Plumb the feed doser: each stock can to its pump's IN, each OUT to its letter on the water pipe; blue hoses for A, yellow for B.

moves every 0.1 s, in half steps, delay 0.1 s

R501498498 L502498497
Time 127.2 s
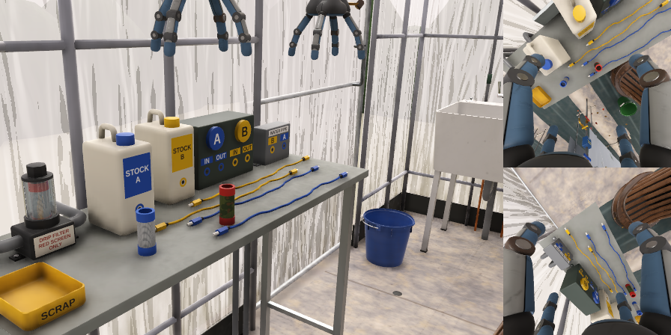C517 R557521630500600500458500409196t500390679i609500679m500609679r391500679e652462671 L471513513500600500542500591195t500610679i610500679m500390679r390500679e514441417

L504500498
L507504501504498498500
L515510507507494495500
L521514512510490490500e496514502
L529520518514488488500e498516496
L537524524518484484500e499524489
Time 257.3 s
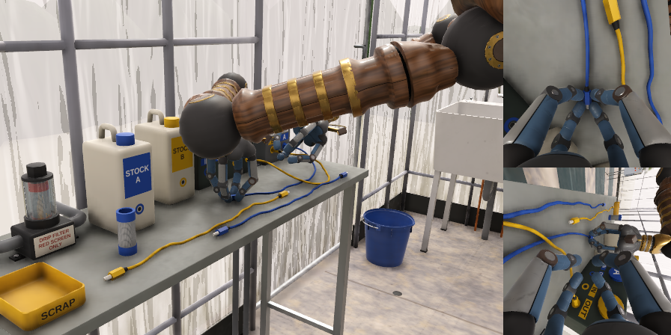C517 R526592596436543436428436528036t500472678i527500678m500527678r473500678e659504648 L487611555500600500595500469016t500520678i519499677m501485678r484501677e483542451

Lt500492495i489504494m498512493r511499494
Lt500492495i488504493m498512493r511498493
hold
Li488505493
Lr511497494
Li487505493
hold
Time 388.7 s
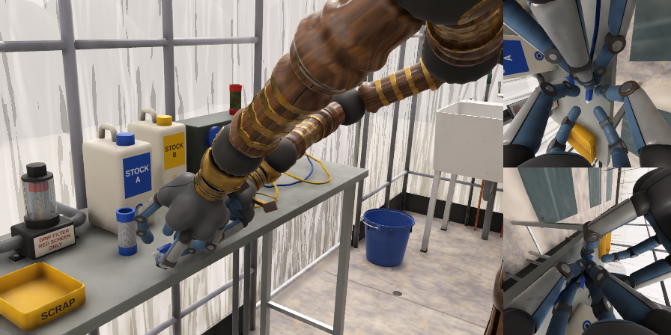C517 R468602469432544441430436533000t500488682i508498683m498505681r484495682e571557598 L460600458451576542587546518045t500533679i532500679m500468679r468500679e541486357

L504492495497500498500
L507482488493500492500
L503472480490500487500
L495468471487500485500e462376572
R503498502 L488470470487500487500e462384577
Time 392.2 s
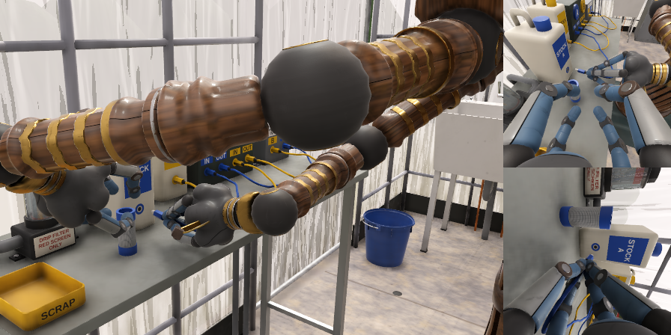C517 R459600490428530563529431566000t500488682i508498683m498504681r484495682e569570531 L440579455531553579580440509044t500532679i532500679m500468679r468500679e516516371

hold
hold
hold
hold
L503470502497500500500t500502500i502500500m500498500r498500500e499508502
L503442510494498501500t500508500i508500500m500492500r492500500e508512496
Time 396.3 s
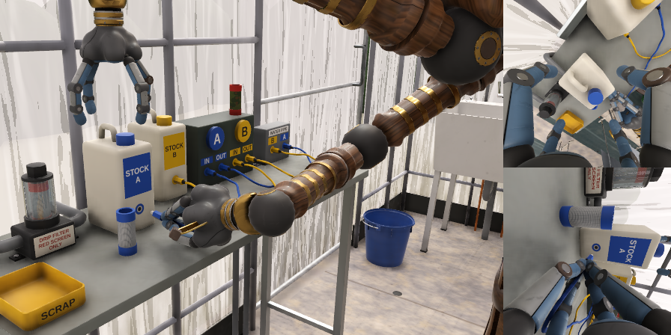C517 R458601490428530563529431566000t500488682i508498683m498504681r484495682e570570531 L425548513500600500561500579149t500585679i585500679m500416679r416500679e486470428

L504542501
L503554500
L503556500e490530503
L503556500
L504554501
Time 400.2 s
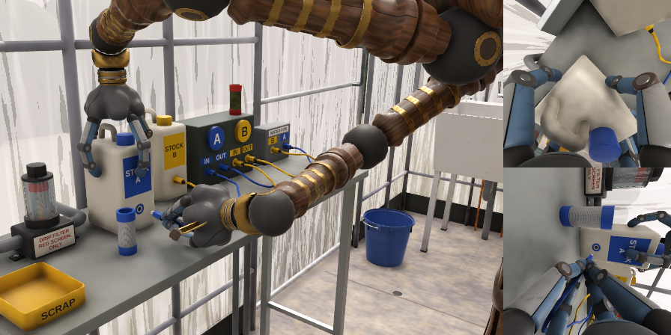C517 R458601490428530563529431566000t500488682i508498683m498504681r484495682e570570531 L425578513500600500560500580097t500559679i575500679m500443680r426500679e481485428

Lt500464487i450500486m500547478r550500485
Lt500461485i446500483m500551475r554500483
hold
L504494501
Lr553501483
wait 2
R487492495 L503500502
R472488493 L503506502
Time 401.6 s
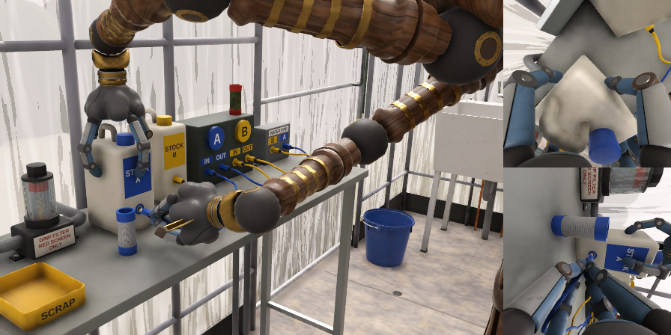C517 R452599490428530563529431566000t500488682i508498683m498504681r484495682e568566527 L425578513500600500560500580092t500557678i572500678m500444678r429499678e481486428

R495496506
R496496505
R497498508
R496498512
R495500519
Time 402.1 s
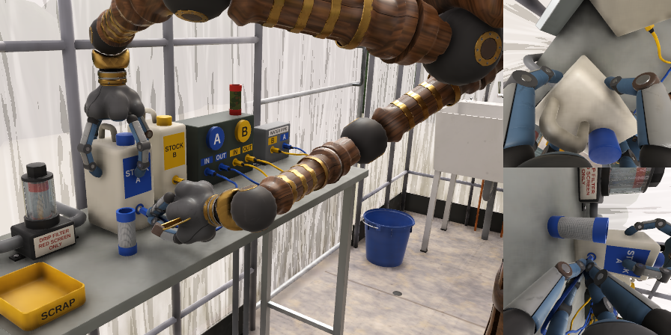C517 R450599491428530563529431566000t500488682i508498683m498504681r484495682e568565527 L425578513500600500560500580092t500557678i572500678m500444678r429499678e481486428

R493500522
R490500523
R487498523
R484496523 L507506498
R484494520 Lt500463486i446501484r552503484
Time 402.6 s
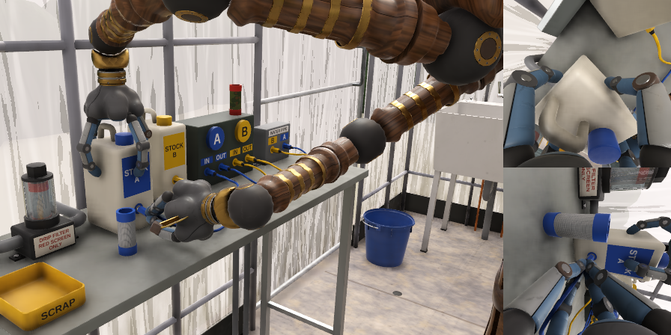C517 R449600494428531562528431567000t500488682i508498683m498504681r484495682e567566529 L424578514500600500560500580092t500557678i572500678m501444678r430499678e481486428

R481494524
R480494525e490482500 Li445499483r552502483
R479496527
hold
hold
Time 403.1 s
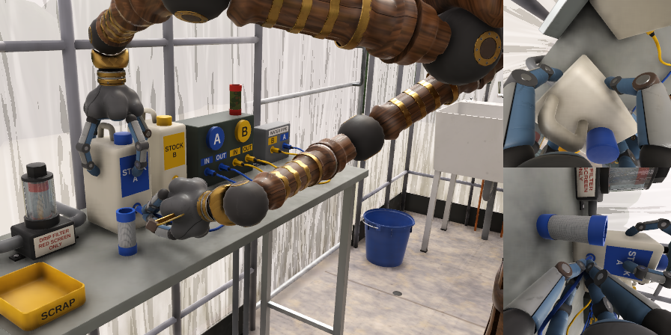C517 R447599495428531562528431567000t500488682i508498683m497504681r484494682e566564529 L424578514500600501560500580092t500557678i574502678m504445678r432497678e481486429

R494498518
R503498512
R508500506
R513502500
R511500499
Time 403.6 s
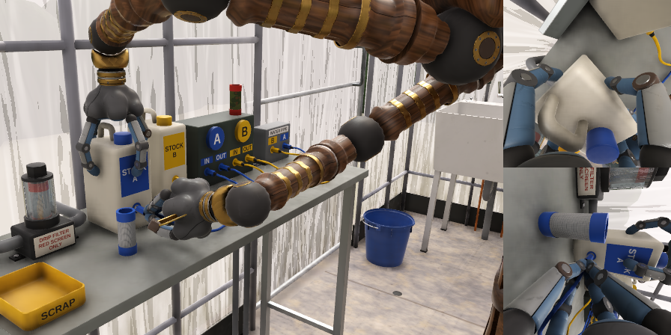C517 R448599495428531563528431567000t500488682i508498683m497504681r484494682e567565530 L424578515500600501560500580092t500557678i574502678m504445678r432497678e481486429

hold
hold
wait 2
R497498508i441501449
R489498514
R485496516
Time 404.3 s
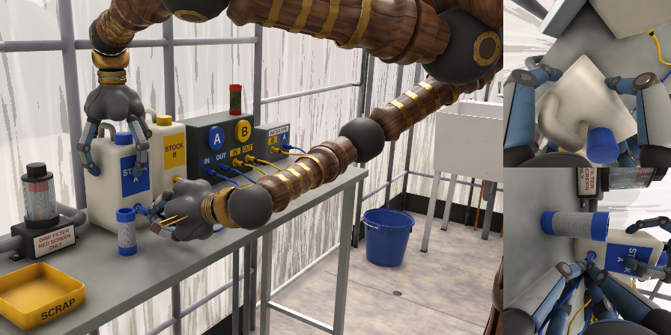C517 R449600495428530563529431566000t500489682i508499683m497504681r484492682e567566530 L424578514500600501560500580092t500557678i574502678m504445678r432497678e481486428

R480496520
R480496522
R481496524
R481498524
hold
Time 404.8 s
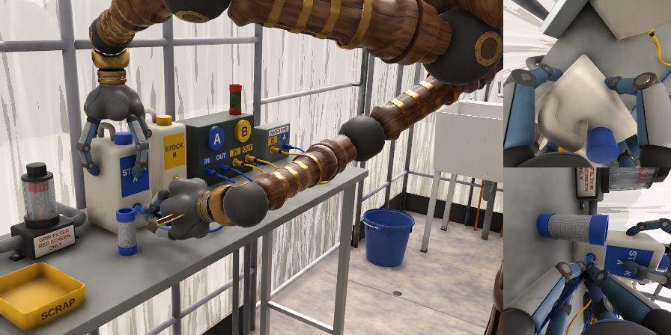C517 R447599495428531562528431567000t500489682i508499683m497503681r484492682e567565529 L424578514499600501560499580092t500557678i574503678m505445678r432497678e481486428

hold
hold
R497498520
R505498519
R495498526
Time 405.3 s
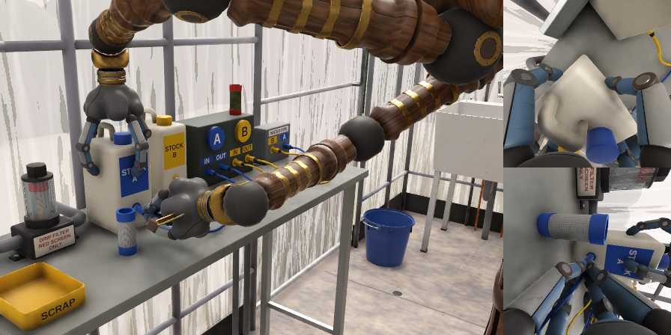C517 R447599496428531562528431567000t500489682i508499683m497503681r484492682e567565530 L424578514500600501560499580092t500557678i575503678m505445678r433497678e481486429

R479496530
R477496530
R475496531
R475496531
hold
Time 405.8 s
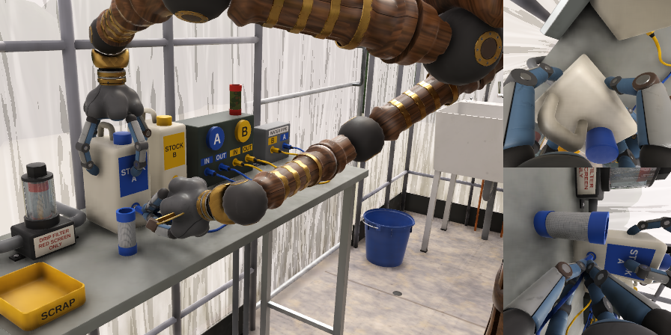C517 R446600497428532562527431567000t500489682i508499683m496503681r484492682e567565531 L424578515499600501560499580092t500557678i575503678m506445678r433496678e481486429

hold
R482496529
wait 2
R490492515
R498488506
R486490515
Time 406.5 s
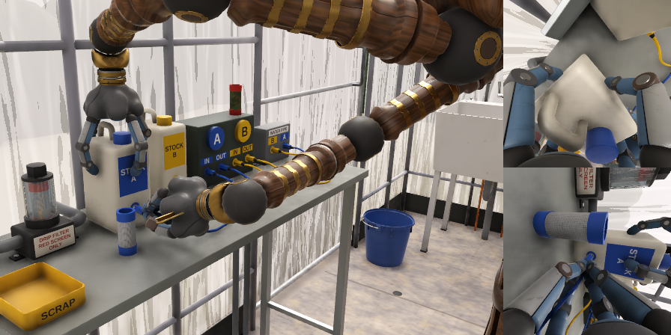C517 R447599497428532562528431567000t500489682i508499683m496503681r484492682e567565531 L423578515499600502560499580092t500557678i575504678m507445678r433496678e481486428

R475494526
R473494527
R475496531
R482498526
hold
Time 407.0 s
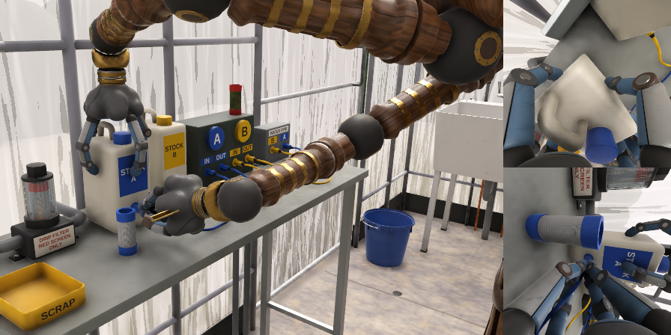C517 R444598497428531562528431567000t500490682i508500683m496503681r484492682e566564529 L424578515499600502560499580092t500557678i576504678m507445678r434496678e481486428

hold
R496498515e494490501
R510498503
R519500495
R525500487
R520500490
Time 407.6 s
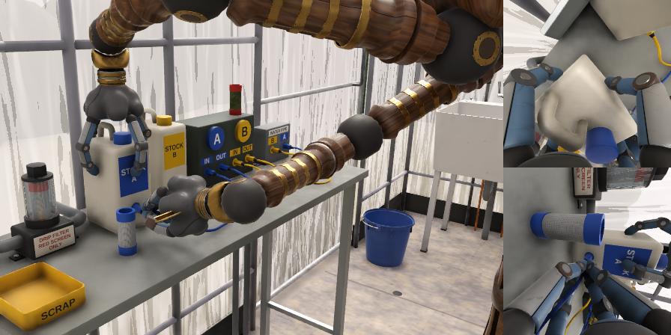C517 R447598496428531563528431567000t500490682i508500683m496503681r484492682e566564530 L424578514500600501560499580092t500557678i575503678m506445678r433496678e481486428

hold
hold
Li444498484m497551476r551502483
hold
hold
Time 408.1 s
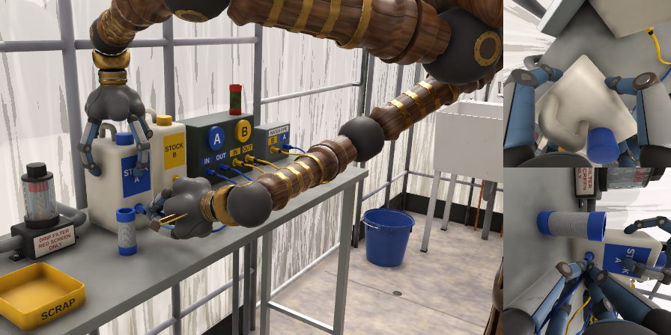C517 R449599495428530563529431566000t500490681i508500683m496504681r484491682e567565530 L425578514500600501560499580092t500557678i574502678m504445678r432497678e481486428

R504500498t500540469i443500452m504447454r553509453 L502500497t500471491i457499491m498540485r540501490
R503500500t500527479i460500471m504463470r540509467 L502494497t500490498i485500499m499515497r514500499
R502498501t500502493i489500488m504494490r510509488 L502492497t500501500i501500500m500500501r500500501
Rt500482498i520500496m504525498r487509496 Lt500501500m500499500r499500500
Rt500479501i525500499m504530499r483510499 Lt500501499i501499500m500498499r499500499
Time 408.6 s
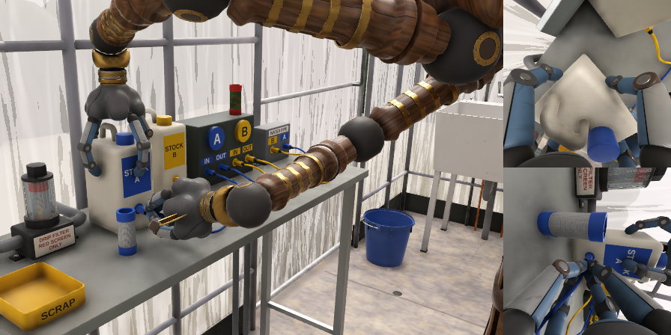C517 R448599495428530563529431566000t500489678i509501681m496506679r483491679e567565530 L425578513501600500560500580096t500560679i576503678m504444679r430498679e481486428

R508494496t500477501i521499499m505530498r483509500 Lt500501499i502499500m500498499r499499499
R513484493t500491500m501513501r490503501 Lt500505500i505499500m499493500r496500500
R519472489t500499500m500502501r498500501 L503492500t500515500i511498500m498483500r490501500
R524456486t500502500 L503460500t500520500i514498500m497479500r486502500
R526442483r502499500 L504426501t500516500i512498500m498482500r488502500e508466503
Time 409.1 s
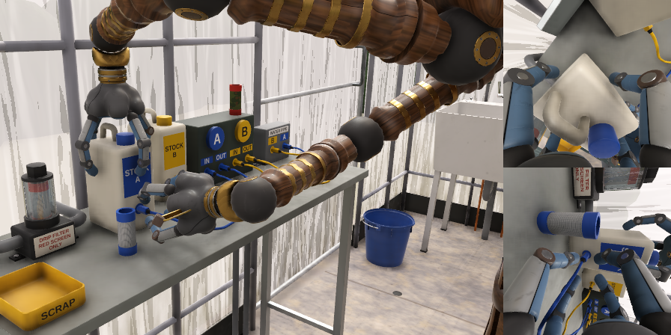C517 R451595493428530563529431566047t500467679i531500679m501534679r466501679e567565531 L425576513500600500560500580121t500572678i584501679m503432679r422498679e481485428

R528436481 L504418501t500507500i505499500m498489500r494501500e509460505
R525442484r501499500 L504426501i500499500r499501500e506472505
R516466492 L502432501i497500500r502501500e505476507
L501436498i496500500r503501500e506478505
L502442501500500500500i495500500r503500500e505480507
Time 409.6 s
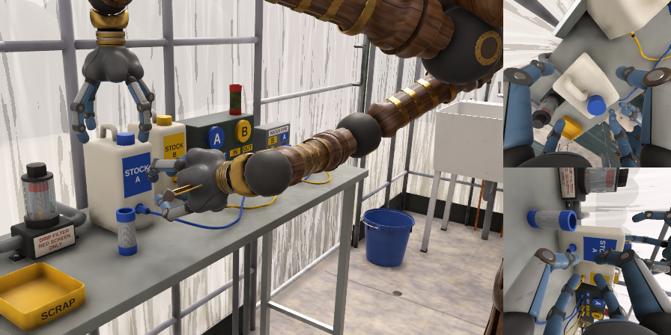C517 R456582489428530563529431566045t500468679i532500679m500532679r468500679e565563532 L425556513500600500560500580145t500582678i590500679m500417679r415500679e484475428

R503498500 L503452500i495500500e504484508
L504470501i495500500
L504488501i496500500
hold
hold
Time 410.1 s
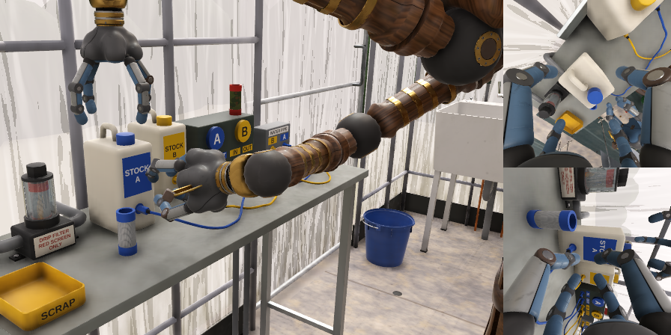C517 R456582489428530563529431566045t500468679i532500679m500532679r468500679e565563532 L425548513500600500560500580146t500583678i584500679m500417679r417500679e486470428

hold
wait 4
R504498501 L503500500
hold
hold
hold
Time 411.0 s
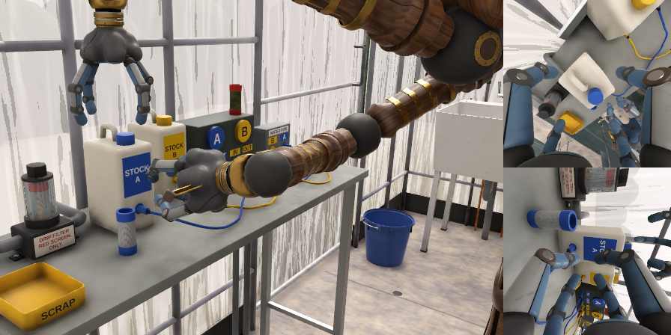C517 R456583489428530563529431566045t500468679i532500679m500532679r468500679e565564532 L425549513500600500560500580146t500583678i583500679m500417679r417500679e486470428

R515478520495494496500t500494500i506500500m500506500r494500500 L504470498
R525460540492490491500t500489500i511500500m500511500r489500500e496512573 L505444494e498508496
R527454572488484486500e500518604 L505434481e502506484
R524460593486480482500e510524620 L506444464
R523462604486478479500e519524619 L505456448
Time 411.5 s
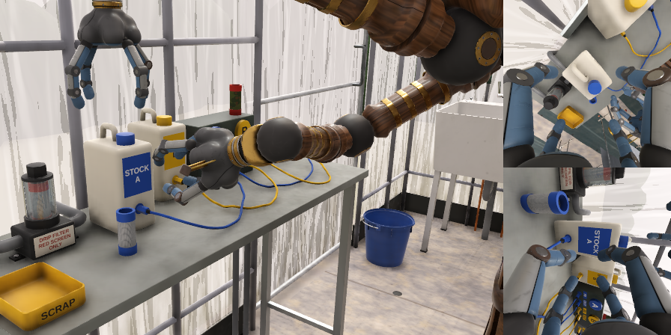C517 R460576500425540553516434573064t500458679i541500679m500542679r458500679e565567547 L425538510500600500560500580146t500583678i583500679m500417679r417500679e486470426

R521464606484478478500e523520610 L505470435
R519464606486478476500e525512601 L504478430
R519464606489478476500e524504593 L504482430
R519460606489478476500e522496586 L505482432e509526456
R520460604490478474500e518490580 L505484435e506536457
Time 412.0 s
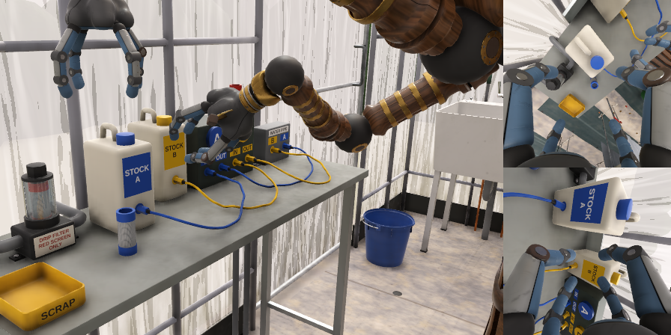C517 R465567527427562531486443581066t500457679i543500679m500543679r457500679e572572577 L426531492500600500560500580146t500583678i583500679m500417679r417500679e493466413

R520458604491476473500e513480574 L502486446
R520456604493476474500e510472569 L505488458
R521454606493476474500e506464563 L504490478
R521454603494476472500e502456560 L505494494
R522454601497476472500e497444562
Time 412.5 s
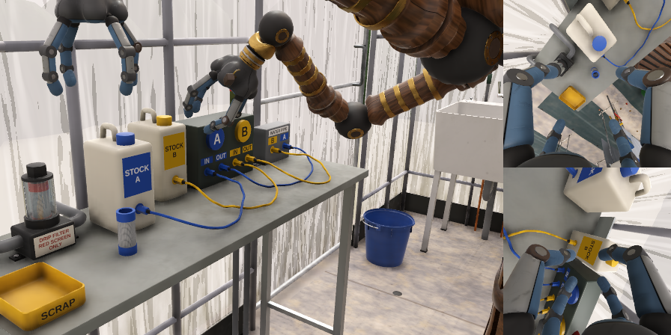C517 R470557554440579510455456578066t500457679i543500679m500543679r457500679e576567597 L426528481500600500560500580146t500583678i583500679m500417679r417500679e496469404

R521454600497476472500e501420580 L503500500
R522454598497476472500e507396595
R523454600499476472500e515380598
R525454598501478473500e521374590
R526454599501478473500e524370577
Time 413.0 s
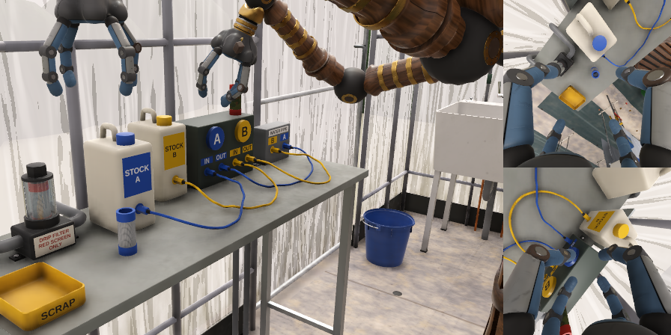C517 R476546581461592498429472565066t500457679i543500679m500543679r457500679e578544620 L426529481500600500560500580146t500583678i583500679m500417679r417500679e496469404

R526456599501478473500e525368563
R526458599503478474500e526370548
R526462597504478475500e521372532 Le494502508
R527466592506480477500e515380517
R526474584506484479500e508398503
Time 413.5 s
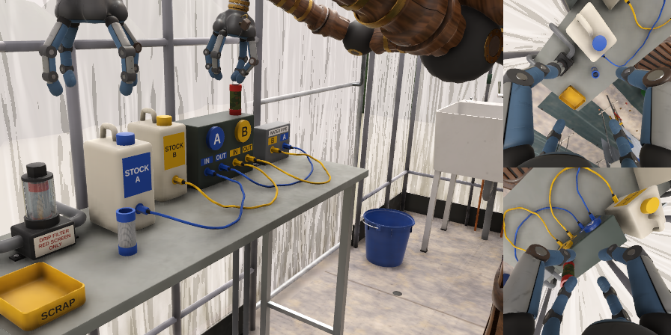C517 R483536607486599496413490547066t500457679i543500679m500543679r457500679e585509636 L426529481500600500560500580146t500583678i583500679m500417679r417500679e496469404

R523482571506486482500e507418495
R519498553505488487500e499444492
R514508537505492491500e501462493
R510508520
hold
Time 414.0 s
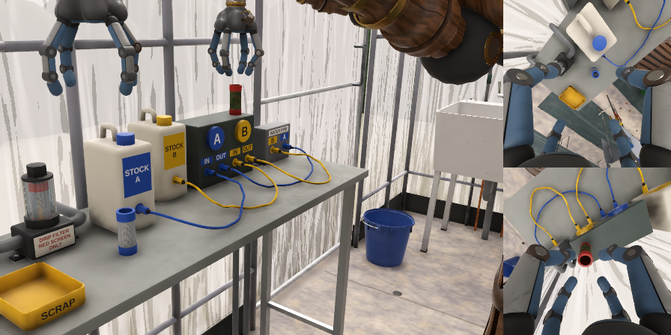C517 R488534623500600500407500537066t500457679i543500679m500543679r457500679e589489637 L426529481500600500560500580146t500583678i583500679m500417679r417500679e497469404

hold
R504498498500500500500
hold
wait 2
R504518498
R507538498
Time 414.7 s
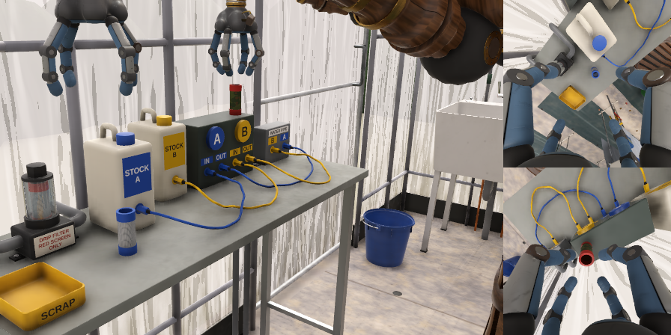C517 R488534623500600500407500537066t500457679i543500679m500543679r457500679e589489637 L426529481500600500560500580146t500583678i583500679m500417679r417500679e497469404

R507548498
R506544499
R503538500
R503530500e494516498
R504518498e497504498
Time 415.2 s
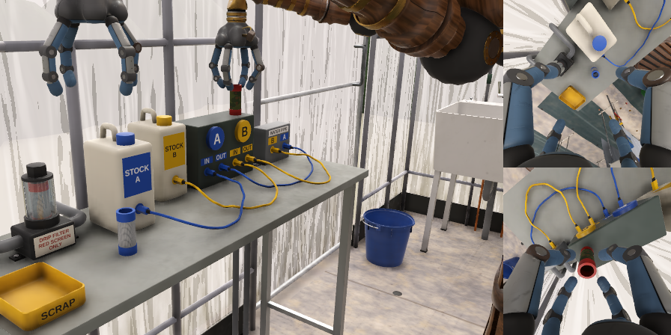C517 R488546623500600500407500537066t500457679i543500679m500543679r457500679e590496639 L426529481500600500560500580146t500583678i583500679m500417679r417500679e497469404

R504504501e495502496
hold
hold
Rt500502500i498500500m500497500r503500500
R506496499t500508500i492500500m500491500r509500500
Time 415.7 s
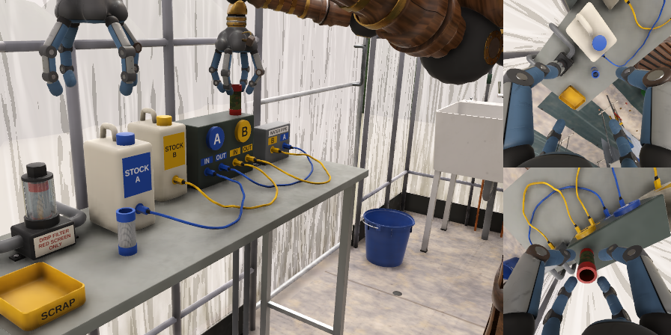C517 R488548623500600500407500537066t500457679i543500679m500543679r457500679e590496640 L426529481500600500560500580146t500583678i583500679m500417679r417500679e497469404

Rt500512500i489500500m500488500r512500500
Rt500512500i488500500m500488500r513500500
Rt500511500i488500500m500488500r512500500
Rt500502499i496500498m500495498r505500498
Rt500506498i491500497m499490496r509500496
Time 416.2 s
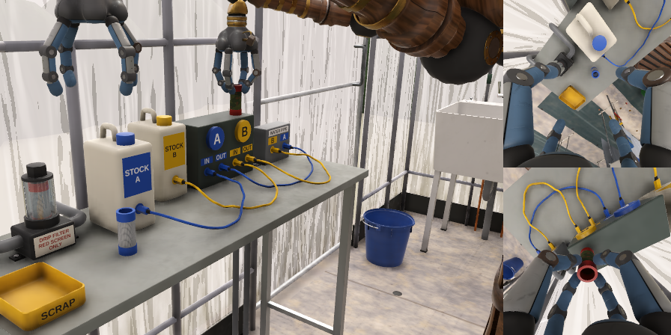C517 R488548622500600500407500537035t500473679i528500679m501528679r473500680e591496640 L426529481500600500560500580146t500583678i583500679m500417679r417500679e497469404

Rt500507497i491500496m499489495r510500495
Ri490500496r510501496
Rm500490496
Rt500506497r510501496
Rm500490495
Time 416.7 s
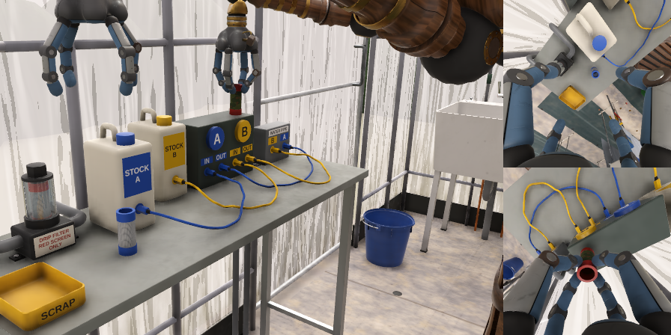C517 R488548622500600500407500537032t500474678i526500678m500526678r474500678e591496640 L426529481500600500560500580146t500583678i583500679m500417679r417500679e497469404

R503492500
R503484500
R503480500
R504482501
R504488501
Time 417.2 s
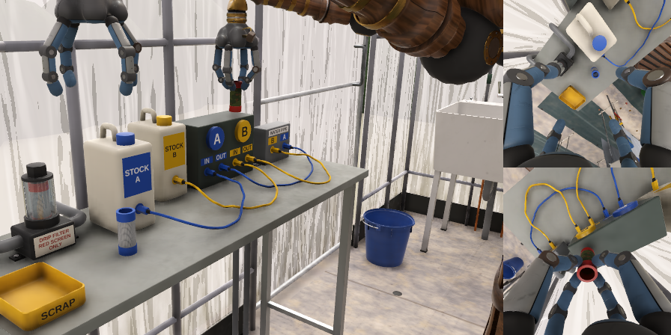C517 R488545622500600500407500537032t500474678i526500678m501526678r475500678e590495640 L426529481500600500560500580146t500583678i583500679m500417679r417500679e497469404

hold
hold
hold
R506476489
R510458475
R518468445e492482491
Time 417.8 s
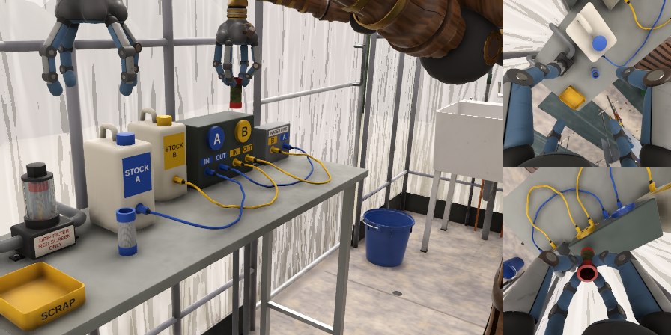C517 R489541621500600500407500537032t500474678i526500678m501526678r475500678e590494639 L426529481500600500560500580146t500583678i583500679m500417679r417500679e497469404

R526490419
R528500405t500507497i490501495r510500495e493486492
R526506406m499489495r511500495e491474488
R521512405e482486484
R514518404498500499500e472506478
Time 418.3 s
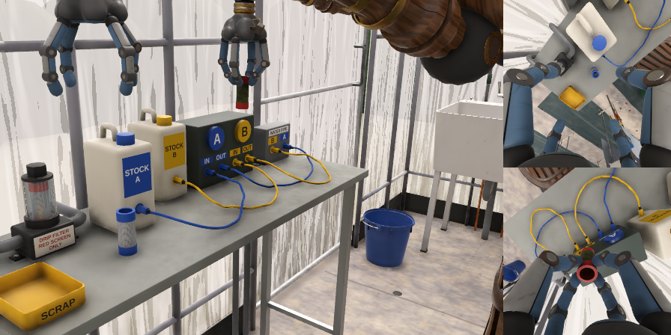C517 R494540598500600501407499537032t500474678i526500678m500526678r475500678e590488638 L426529481500600500560500580146t500583678i583500679m500417679r417500679e497469404

R506526405e462514470
R498532409e460516466
R491538411
R487540413
R485542415
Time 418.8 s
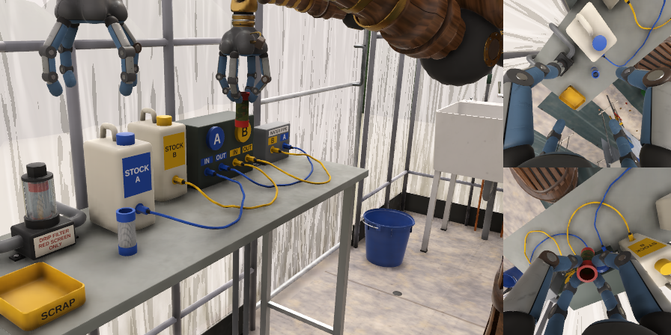C517 R494549573500600501407500538032t500474678i526500678m500526678r475500678e582490631 L426529481500600500560500580146t500583678i583500679m500417679r417500679e496469404

R485542415e455526454
R485544415e452520447
R484544416e455524447
R485542415e454526441
R485542415e459526442
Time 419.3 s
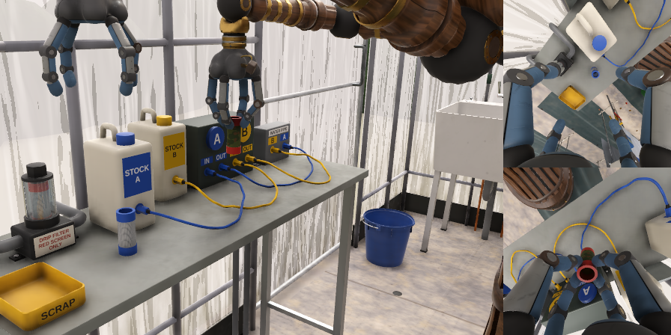C517 R489561550501600500407501538032t500474678i526500678m500526678r475500678e570497618 L426529481500600500560500580146t500583678i583500679m500417679r417500679e496469404

R484544416e460526438
R484542416
R486546418
R486548420
R491560440
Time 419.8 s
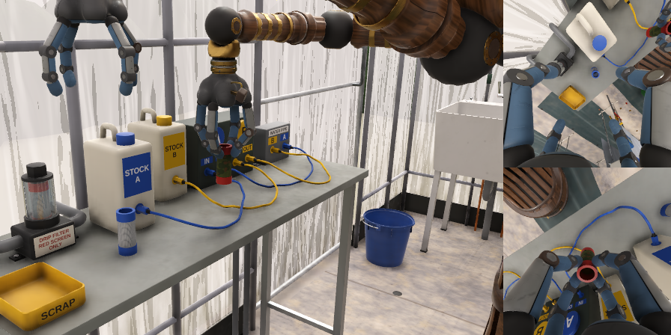C517 R484574527501600500407501538032t500474678i526500678m500526678r475500678e559503601 L426529481500600500560500580146t500583678i583500679m500417679r417500679e496469404

R495572461
R500570484
R502558497
R504542501
R504528501
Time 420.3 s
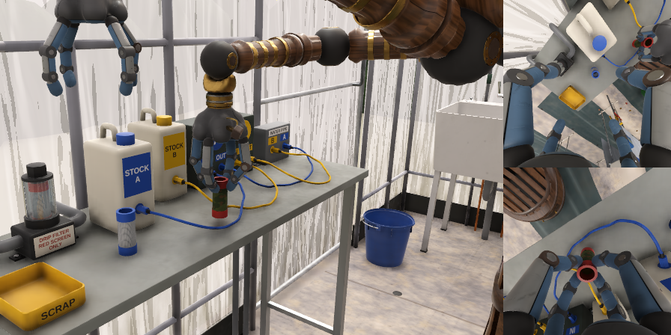C517 R482592519501600500407500538032t500474678i526500678m500526678r475500678e556515593 L426529481500600500560500580146t500583678i583500679m500417679r417500679e496469404

R504514501
hold
hold
R503500500t500505497i493500497m500492496r508501496
Rt500502499i497500499m500497499r503500499
Rt500499500i501500500m500501500r499500500
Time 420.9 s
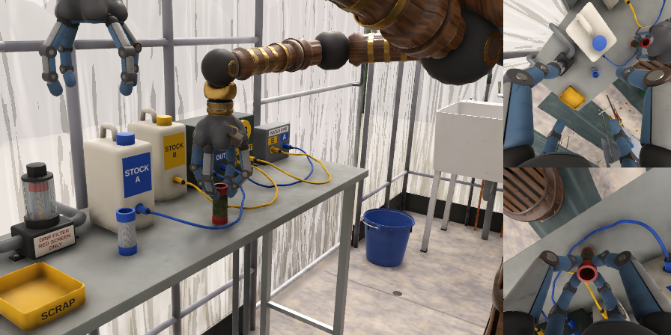C517 R482595519500600500407500537032t500474678i526500678m500526678r475500678e556517593 L426529481500600500560500580146t500583678i583500679m500417679r417500679e496469404

Rt500499500i501500500m500501500r499500500
Rt500498500i502500500m500501500r498500500
Rt500497500i502500500m500502500r498500500
Rt500494500i506500500m500506500r493500500
R502494501t500489500i512500500m500511500r488500500
R502478501t500488500i513500500m500513500r487500500
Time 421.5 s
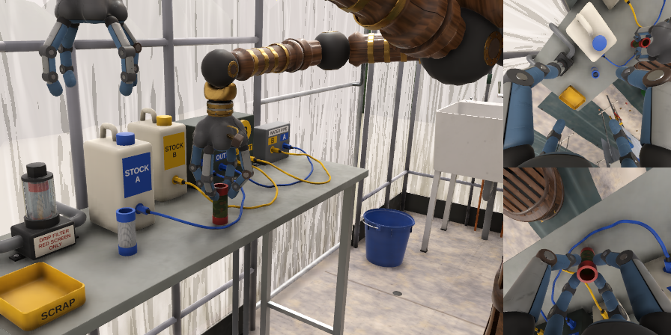C517 R482595519500600500407500537041t500470678i530500678m500530679r470500679e556517593 L426529481500600500560500580146t500583678i583500679m500417679r417500679e496469404

R503460500i509500500
R504440501i504500501e498470499
R507426501e497458498
R517422501
R533428500
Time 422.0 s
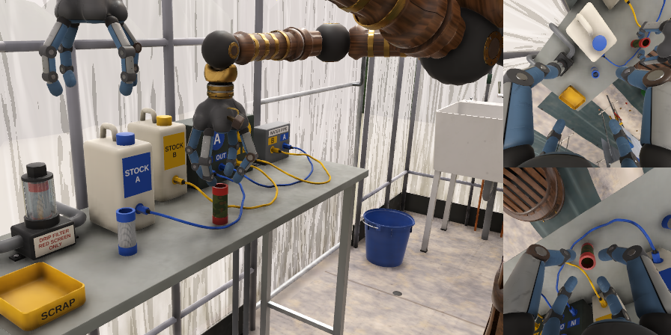C517 R482583519500600500407500537065t500458678i542500679m500542679r458500679e556511594 L426529481500600500560500580146t500583678i583500679m500417679r417500679e496469404

R553444501
R570464502e515482532
R578474500
R583478501
R583480501
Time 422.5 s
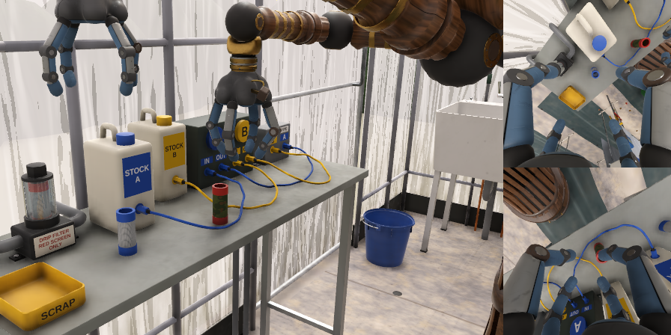C517 R497570519499600500407499537065t500458678i542500679m500543679r458500679e560504603 L426529481500600500560500580146t500583678i583500679m500417679r417500679e496469404

R583482501e518492532
R578482500e518488529
R573482501
R563486501
R550488501
